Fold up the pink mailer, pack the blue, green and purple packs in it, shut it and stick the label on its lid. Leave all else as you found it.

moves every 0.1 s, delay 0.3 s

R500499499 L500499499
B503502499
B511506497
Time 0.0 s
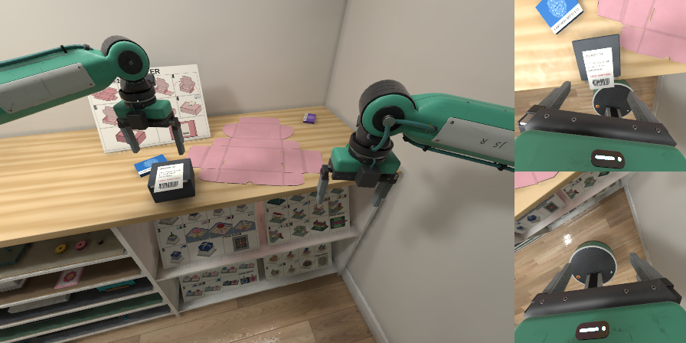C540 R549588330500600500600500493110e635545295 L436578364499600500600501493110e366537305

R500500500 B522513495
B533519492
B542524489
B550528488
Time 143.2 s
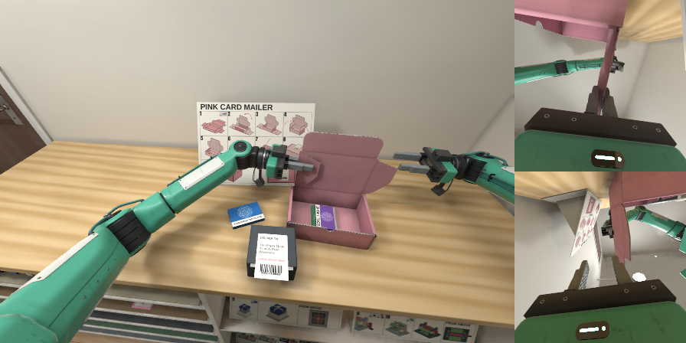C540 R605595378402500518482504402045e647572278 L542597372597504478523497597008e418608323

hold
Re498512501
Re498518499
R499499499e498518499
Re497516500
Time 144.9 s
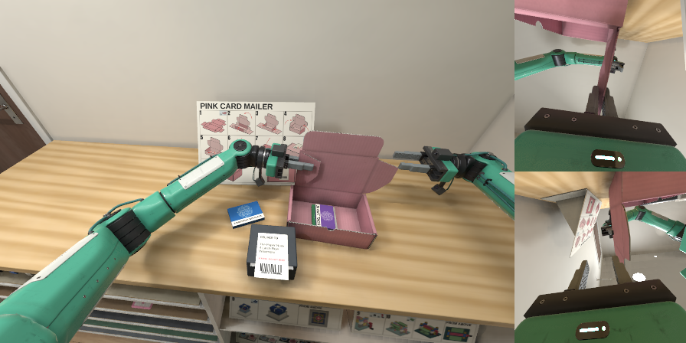C540 R603594378402500518482504402045e645588275 L542596372597504478523497597008e418608323

R480500480
R487500472
R486501470
R478501474
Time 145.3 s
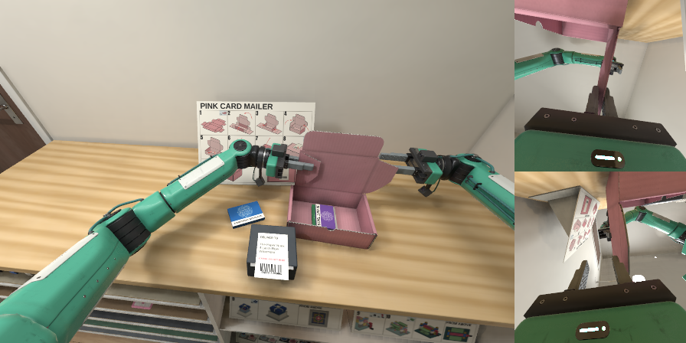C540 R592594375402500518482505402045e646589273 L542596371597504478523497597008e418608323

R470501485
R465500495500499500487
R464500504
R465500509500500500478
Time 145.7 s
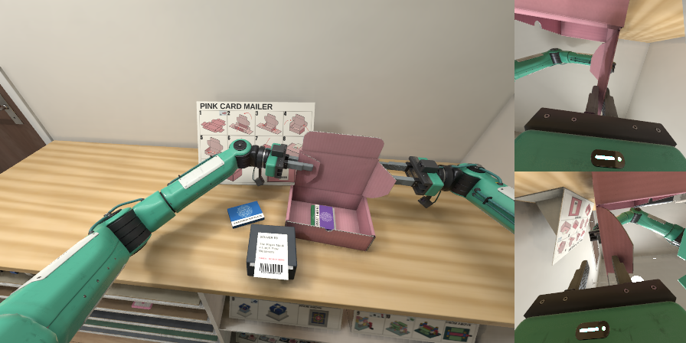C539 R585595365402500518482505402045e650588262 L542596371597504476524497597008e418608324

R475499508
R486498505
R495499503
hold
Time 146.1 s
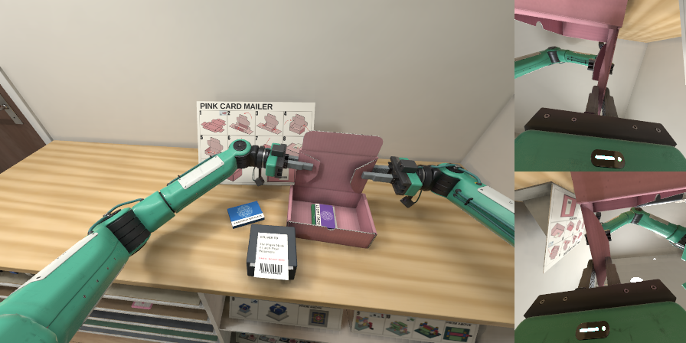C540 R571595366402500517483505402020e648591266 L542596372597504478522497597008e418608323

hold
R499499500500500500480
hold
hold
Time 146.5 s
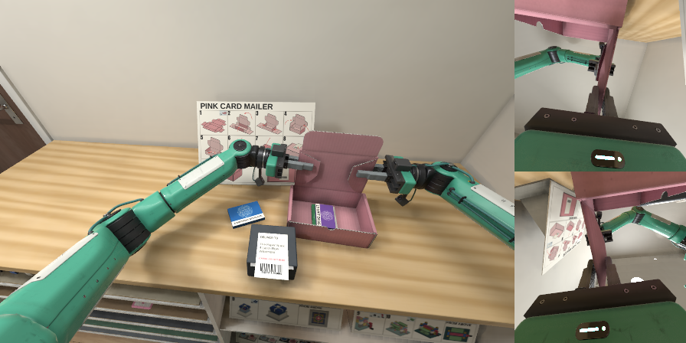C540 R570595367402500518482505402020e648592267 L542596372597504478522497597008e418608323

hold
R499500499
R499504499500501497500
R500508499500501495500
R500509500
hold
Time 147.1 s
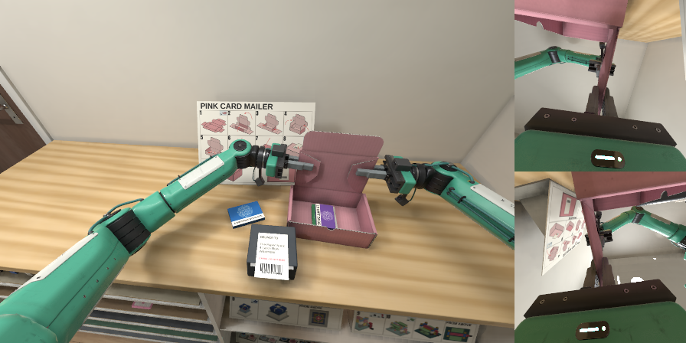C540 R570595367401500517483505402008e648592267 L542596372597504478522497597008e418608323

hold
L500503500499500502532
L497501500499500501537
L484497501500498498500
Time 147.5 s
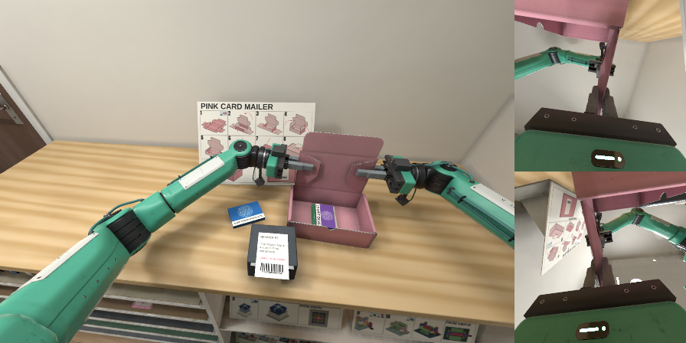C539 R570595368401501517483506402008e648592268 L542596372597504478522496597008e419608324

L468496502501497495500
L459498503501497496500
L460498502501499498500
L467499500504503502500
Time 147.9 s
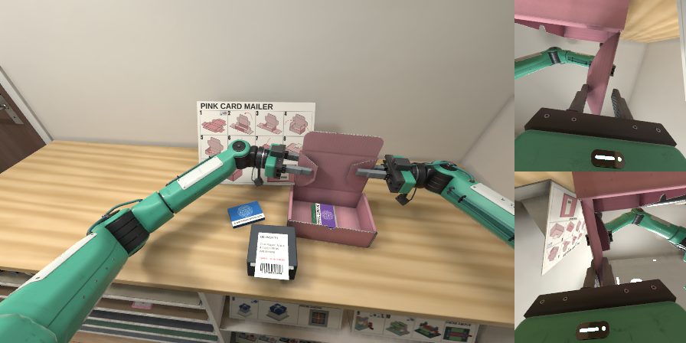C539 R570595368401501517483506402008e648592267 L538596372598503479521496598045e413610321

L476501497507506505500
L485500494510509507500
L492501491511510509500e498479511
L494500490513511510500e500477513
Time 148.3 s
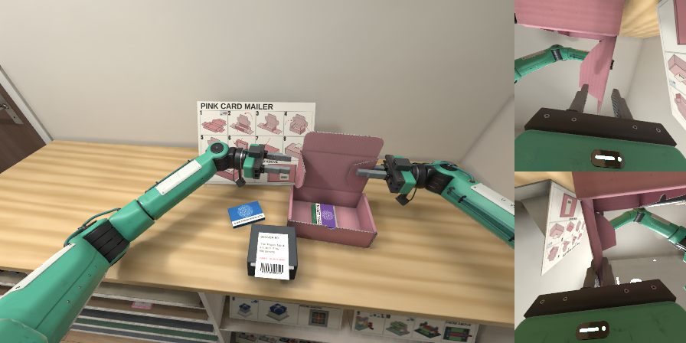C539 R571595368401501517483506402008e648592267 L523596373598503479521492597045e405610319

L494501490513512510500e501478512
L494502490513512510500
L494501491513511510500
L493501491513511510500
